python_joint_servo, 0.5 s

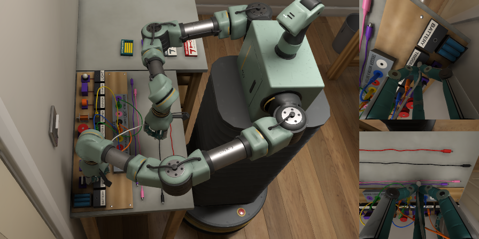R joints 79 1 -82 99 -145 123 173, 411 89 149, 3 1 -100, 50 87 2, 1, tips 0 -12 147, 5 5 146, -5 5 146. L joints 81 24 -95 59 -121 95 67, 626 206 67, 0 0 -100, 49 87 0, 1, tips 0 11 147, 5 -6 145, -4 -6 145. Torso joints 390. Base. Camera 534 718 1297, -16 -51 -85, -99 10 12
right.servo_j([1.374, 0.012, -1.428, 1.726, -2.529, 2.149, 3.024])
right.gripper.move(0.001)
right.move_thumb(0.000, -0.012, 0.147)
right.move_index(0.005, 0.005, 0.146)
right.move_middle(-0.005, 0.005, 0.146)
left.servo_j([1.422, 0.419, -1.650, 1.029, -2.118, 1.653, 1.178])
left.gripper.move(0.001)
left.move_thumb(0.000, 0.011, 0.147)
left.move_index(0.005, -0.006, 0.145)
left.move_middle(-0.004, -0.006, 0.145)
torso.move(0.390)
base.move(0.000, 0.000, 0.000)

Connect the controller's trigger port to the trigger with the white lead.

right.servo_j([1.375, 0.013, -1.428, 1.730, -2.530, 2.150, 3.027])
right.gripper.move(0.000)
right.move_thumb(0.000, 0.004, 0.139)
right.move_index(-0.009, -0.005, 0.136)
right.move_middle(0.009, -0.006, 0.136)
left.servo_j([1.419, 0.422, -1.650, 1.035, -2.119, 1.651, 1.181])
left.gripper.move(0.011)
left.move_thumb(0.000, 0.017, 0.145)
left.move_index(0.009, -0.008, 0.145)
left.move_middle(-0.009, -0.008, 0.145)
